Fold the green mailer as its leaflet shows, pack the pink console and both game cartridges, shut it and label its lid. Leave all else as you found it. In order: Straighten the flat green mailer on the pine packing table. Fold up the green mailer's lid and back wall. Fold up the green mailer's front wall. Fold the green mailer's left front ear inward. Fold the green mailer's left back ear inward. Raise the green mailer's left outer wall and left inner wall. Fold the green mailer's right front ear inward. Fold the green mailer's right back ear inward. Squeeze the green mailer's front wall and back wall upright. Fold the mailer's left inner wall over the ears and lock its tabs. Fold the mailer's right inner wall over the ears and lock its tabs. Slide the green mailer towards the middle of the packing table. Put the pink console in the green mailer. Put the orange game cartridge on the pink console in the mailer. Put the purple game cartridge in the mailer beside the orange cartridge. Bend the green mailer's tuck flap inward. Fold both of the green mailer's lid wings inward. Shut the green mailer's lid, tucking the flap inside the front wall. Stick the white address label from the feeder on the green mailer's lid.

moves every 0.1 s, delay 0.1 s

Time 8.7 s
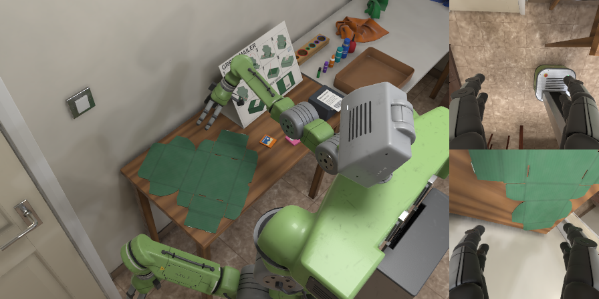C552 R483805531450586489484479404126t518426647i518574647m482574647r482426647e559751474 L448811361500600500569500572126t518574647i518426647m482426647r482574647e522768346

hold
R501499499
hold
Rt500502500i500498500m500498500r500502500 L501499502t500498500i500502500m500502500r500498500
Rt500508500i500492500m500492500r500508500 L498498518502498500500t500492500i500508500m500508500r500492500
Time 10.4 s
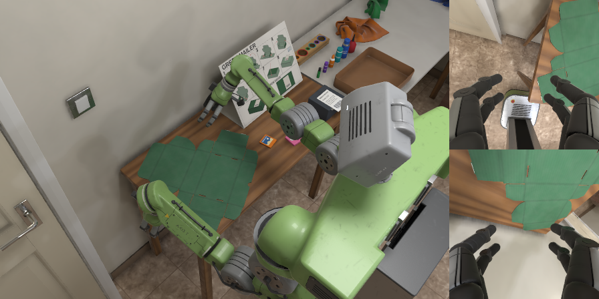C552 R483805531449586489484479404091t518446647i518553647m482553647r482447647e559752474 L449807420493596528552480583081t518552647i518454647m482454647r482546647e514766357

L518495548511493502500
L518495548511493502500
L518495548510493502500
L518495547510493501500
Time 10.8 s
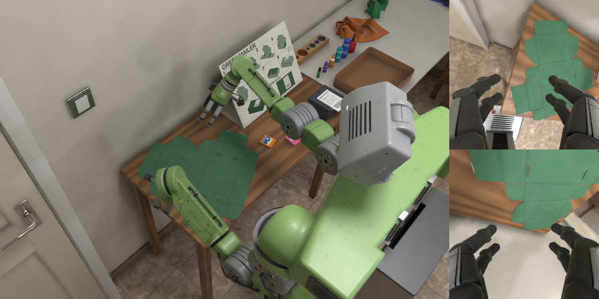C552 R483805531450586489484479404091t518446647i518553647m482553647r482447647e559752474 L457806442487590540545469584079t518548647i518453647m482453647r482548647e516767361

L517495545510494501500
L512497529507496501500
L505498511
hold
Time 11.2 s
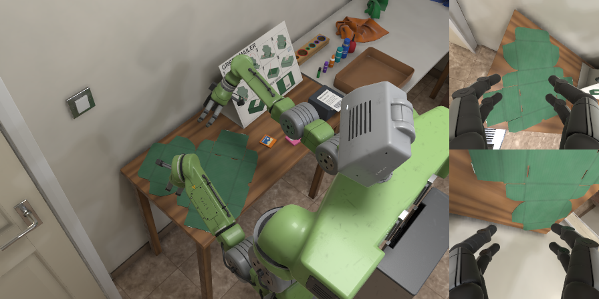C552 R483805531449586489484479404091t518446647i518553647m482553647r482447647e559752474 L462804458482586548539461583079t518548647i518453647m482453647r482548647e517768366

hold
hold
hold
hold
L500499498
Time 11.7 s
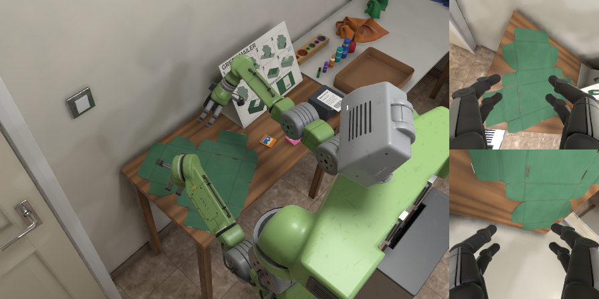C552 R483805531449586489484479404091t518446647i518553647m482553647r482447647e559752474 L462804458482585549539461583079t518548647i518453647m482453647r482548647e517768366

hold
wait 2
R501501498 L501501499
R501506498e499505501 L501506499e499507501
R501513499e499513502 L500513499e499515501
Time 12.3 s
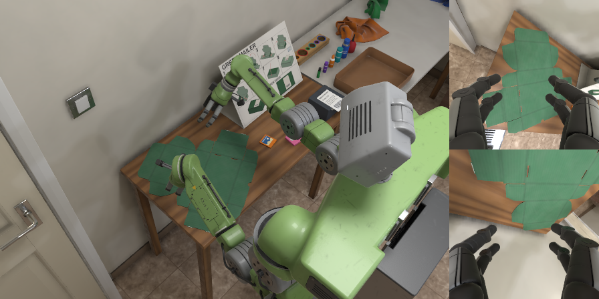C552 R483805531449586489484479404091t518446647i518553647m482553647r482447647e559752474 L462804457482585549539461583079t518548647i518453647m482453647r482548647e517768365

R501520499e498519502 L500520499e499521501
R500525499e499522502 L500525499e500523500
R500526499e499522501 L500527499e500524500
R501524498e499522501 L501525499e500523500
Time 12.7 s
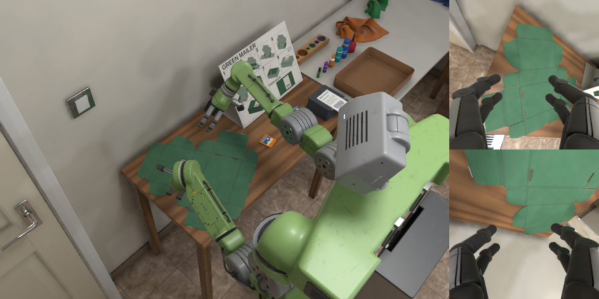C552 R483813531449586489484479404091t518446647i518553647m482553647r482447647e559759474 L462813457482585549539461583079t518548647i518453647m482453647r482548647e517776365

R501520498e499521501 L501520499e499522501
R501519498e499521501 L501519499e499521501
R500519499e498520502 L500520499e499521501
R500521499e498520502 L500521499e499522501
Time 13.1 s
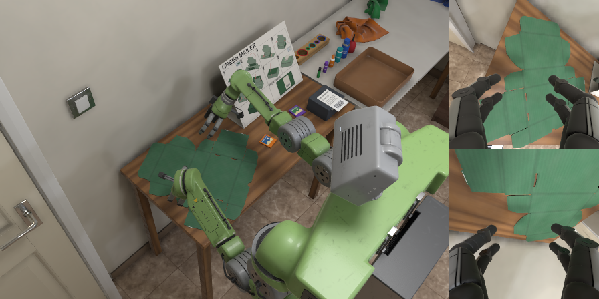C552 R483823531449586489484479404091t518446647i518553647m482553647r482447647e559769474 L462822457482585549539460583079t518548647i518453647m482453647r482548647e517786365

R500519499e499520501 L500520499e499522501
R501515499e499519501 L501516499e499520501
R501507498e499512501 L501508499e499513501
hold
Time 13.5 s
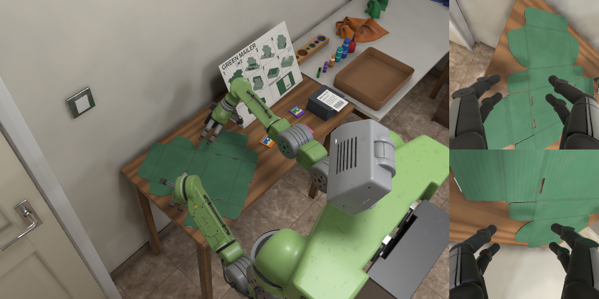C552 R483832531449586489484479404091t518446647i518553647m482553647r482447647e559778474 L462831457482585549539461583079t518548647i518453647m482453647r482548647e517795365

hold
hold
hold
R501502499 L500502499
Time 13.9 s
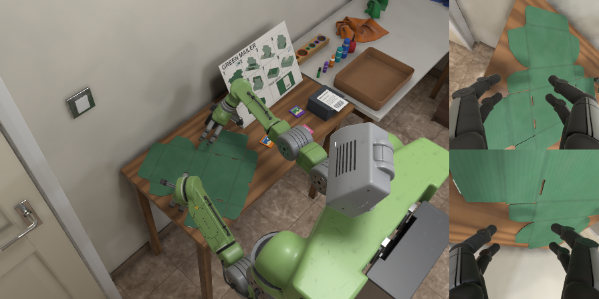C552 R483832531449586489484479404091t518446647i518553647m482553647r482447647e559779474 L462832457482585549539460583079t518548647i518453647m482453647r482548647e517796365

R501514498 L499513498
R502526496500501500500 L500524497501500500500
R503527496 L501525497
R504519497 L504519497
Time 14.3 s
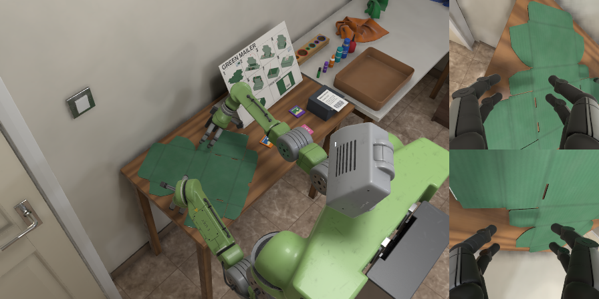C552 R484838530450586489484478404091t518446647i518553647m482553647r482447647e560782473 L462837457482585549539460583079t518548647i518453647m482453647r482548647e517798365

R509509497 L509510496
R515503494 L514503495500501501500
R525502488500504500500 L514502492500505500500m500498500
R533502482499508500500 L512502491500508500500m500497500
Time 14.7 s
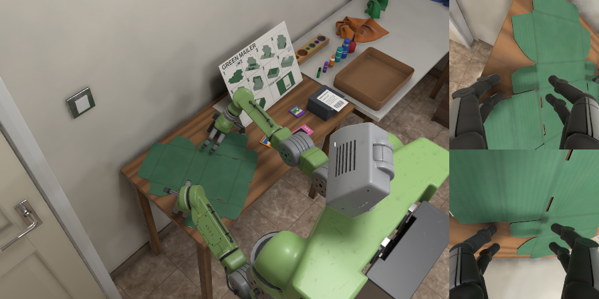C552 R487843529449586490484479404090t518447647i518553647m482553647r482447647e562786471 L465842456482585550540460583079t518548647i518453647m482454647r482548647e520800362

R536502479499510500500 L511501490500510499500m500496500
R536502478499510499500 L510501490500510499500m500495500
R536501478498510499500 L510501491500510500500
R536501478498510500500t501501500 L511501491500510500500m500495500
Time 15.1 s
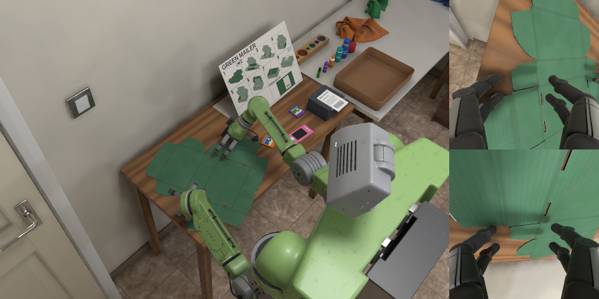C552 R501843522448586498471480406091t518447647i518553647m482553647r482447647e574798458 L469842452489585552550460577079t518548647i518453647m482455647r482548647e522800359

R536501478499510500500t501501500 L511501491500510499500m500494500
R535501477499510500500t501501499 L512502492500510499500
R534501477498510500500t501500499 L512502492500510500500m500494500
R534501477498510500500 L513502492500510500500
